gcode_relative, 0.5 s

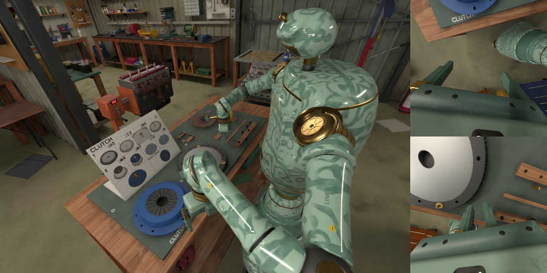R 332 -179 98, 0 0 -100, 8 -100 0, 22. L 344 351 207, 0 0 -100, -79 -62 0, 110. Base. Camera 266 664 750, 16 -79 -59, -99 -15 -7

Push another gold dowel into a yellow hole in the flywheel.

T1 G91 G1 X2.8 Y-111.9 Z-8.9
